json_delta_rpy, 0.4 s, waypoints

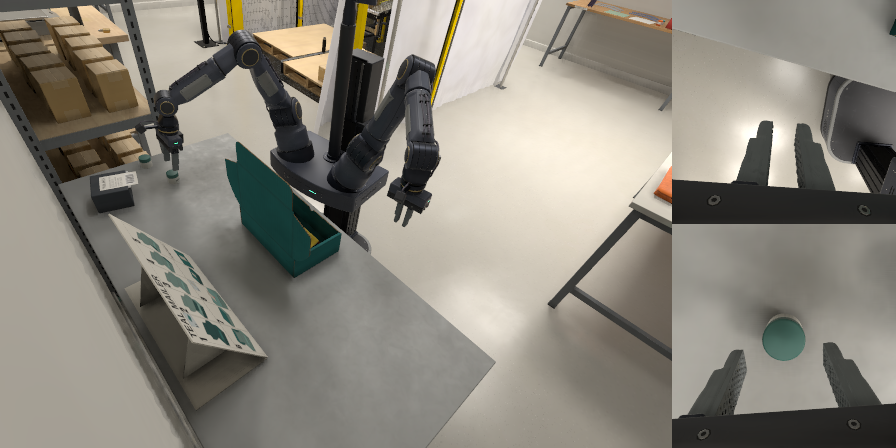R 525 -331 84, 14 -3 -99, -18 -98 0, 62. L 295 493 181, 0 0 -100, 1 -100 0, 18. Base. Camera 1066 757 885, -61 -39 -69, -61 78 10

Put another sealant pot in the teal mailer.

{"right": {"position": {"x": 6.4, "y": -1.3, "z": -44.7}}, "left": {"position": {"x": 0.1, "y": 0.0, "z": 0.0}}}
